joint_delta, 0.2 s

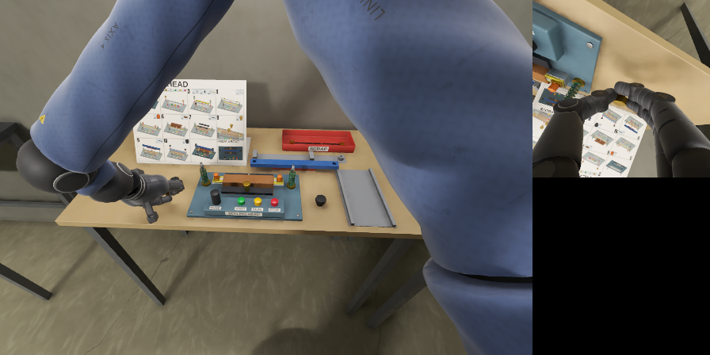R joints 123 -18 -115 113 -70 -13 113, 622 261 61, 61 -1 -79, -23 96 -19, 4, tips 0 -19 176, 15 -2 173, -15 19 178. Torso joints 601. Base. Head -4 43. Camera 138 -6 572, 72 -5 -69, -7 -100 0

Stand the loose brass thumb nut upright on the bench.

R489489483496509487508496t500510496i500500500m500483493 B500500500
